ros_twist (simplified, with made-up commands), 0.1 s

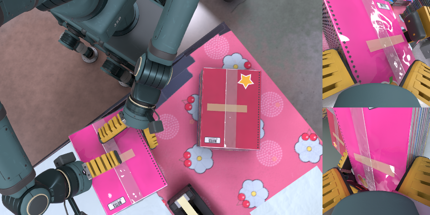R 412 -477 1071, 38 53 -76, -32 -69 -65, 87. L 425 -403 1055, 16 -87 -47, -80 -39 46, 87. Camera 497 -355 1859, -6 9 -99, 84 55 0

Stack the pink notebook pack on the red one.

right_twist: {linear: {x: 0.093, y: 0.156, z: 0.094}, angular: {x: 0.00, y: 0.01, z: -0.26}}
right_gripper: {position: 0.087}
left_twist: {linear: {x: 0.097, y: 0.155, z: 0.088}, angular: {x: 0.00, y: -0.01, z: -0.25}}
left_gripper: {position: 0.087}
